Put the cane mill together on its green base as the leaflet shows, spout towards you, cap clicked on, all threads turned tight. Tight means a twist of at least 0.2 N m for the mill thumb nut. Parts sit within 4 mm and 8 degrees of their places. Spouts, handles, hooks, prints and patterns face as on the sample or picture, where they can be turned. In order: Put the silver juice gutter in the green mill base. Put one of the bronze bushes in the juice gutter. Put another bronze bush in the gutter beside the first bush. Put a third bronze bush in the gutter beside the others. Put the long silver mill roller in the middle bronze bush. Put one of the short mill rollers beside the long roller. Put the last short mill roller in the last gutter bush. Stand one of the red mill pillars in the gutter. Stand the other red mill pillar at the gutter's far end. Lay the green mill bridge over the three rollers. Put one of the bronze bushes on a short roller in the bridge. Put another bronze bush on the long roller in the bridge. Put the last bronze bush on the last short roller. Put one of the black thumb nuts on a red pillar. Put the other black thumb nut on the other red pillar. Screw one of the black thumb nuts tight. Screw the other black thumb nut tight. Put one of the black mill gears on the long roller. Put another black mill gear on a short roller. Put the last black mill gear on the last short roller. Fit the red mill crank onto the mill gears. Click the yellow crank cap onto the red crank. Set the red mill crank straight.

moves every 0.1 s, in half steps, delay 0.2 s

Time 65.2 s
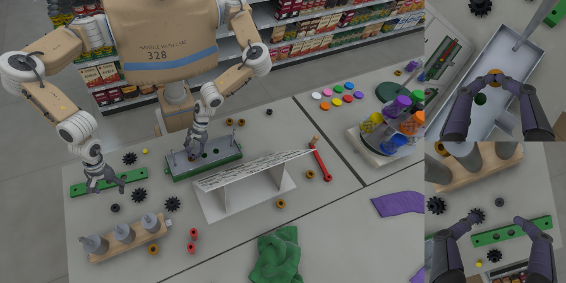C557 R412699322500598481400500500069t500457646i500542647e376604369 L483718372478589460413500550000t500508646i500493646e542626419

L502518504t500503501i500496502
L503518505i500495503
L501520506t500505503i500493504
Lt500507503i500491504
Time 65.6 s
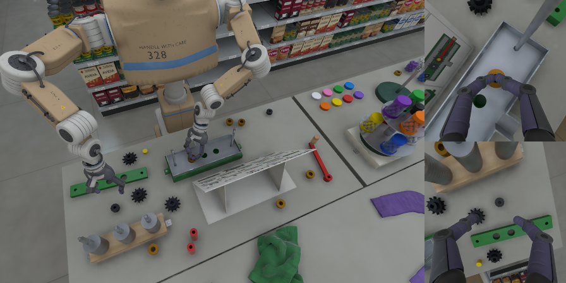C557 R412699323500598481400500500069t500457646i500542647e376604369 L484720371477589460413500550000t500507645i500494645e542627419

L501520506
hold
hold
L501490506t500501501i500499501
L506460511504496498500t500499500i500500501
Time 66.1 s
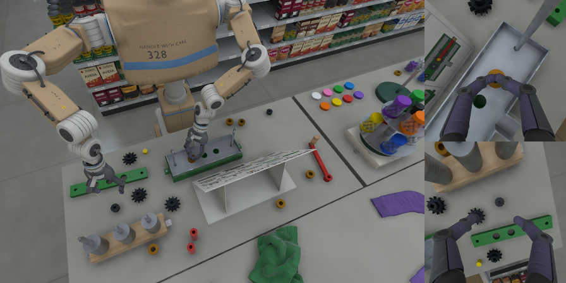C557 R412699323500598481400500500069t500457646i500542647e377605369 L484720371477589460413500550000t500507645i500494645e542628419

L515436524504482500500t500502499i500499499
L531436545505470497500t500512500i500488500
L546454564507464496500t500524500i500475500
L558476573508462498500t500523501i500476501
